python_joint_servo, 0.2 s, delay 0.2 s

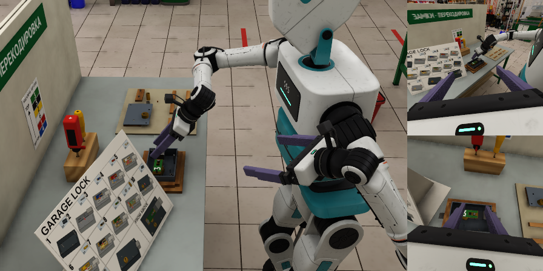R joints 73 30 -80 114 -141 98 90, 531 -121 89, 59 -13 -80, -22 -97 0, 59. L joints -28 51 80 143 -49 81 -10, 274 247 319, 53 -75 -41, -78 -62 13, 128. Torso joints 388. Base. Camera 573 1113 1043, -13 -80 -59, -99 16 0
right.servo_j([1.271, 0.526, -1.405, 1.986, -2.458, 1.706, 1.568])
right.gripper.move(0.059)
left.servo_j([-0.496, 0.886, 1.389, 2.497, -0.858, 1.420, -0.182])
left.gripper.move(0.128)
torso.move(0.388)
base.move(0.000, 0.000, 0.000)

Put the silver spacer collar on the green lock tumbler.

right.servo_j([1.326, 0.681, -1.452, 2.050, -2.402, 1.783, 1.750])
right.gripper.move(0.034)
left.servo_j([-0.496, 0.888, 1.389, 2.497, -0.857, 1.419, -0.180])
